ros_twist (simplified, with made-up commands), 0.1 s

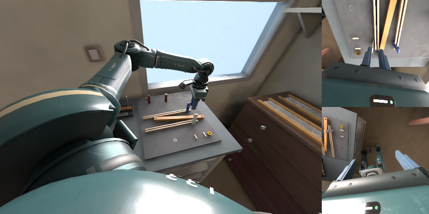R 390 -146 473, 0 0 -100, 0 -100 0, 110. L 512 261 165, -1 1 -100, 69 72 0, 20. Base. Head 47 42. Camera 86 61 549, 51 54 -67, 73 -68 0

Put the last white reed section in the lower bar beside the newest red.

right_twist: {linear: {x: 0.000, y: 0.000, z: 0.000}, angular: {x: 0.00, y: 0.00, z: 0.00}}
right_gripper: {position: 0.110}
left_twist: {linear: {x: 0.023, y: -0.040, z: -0.055}, angular: {x: 0.00, y: 0.00, z: 0.00}}
left_gripper: {position: 0.020}
cmd_vel: {linear: {x: 0.000, y: 0.000}, angular: {z: 0.00}}
head: {pan: 0.00, tilt: 0.00}
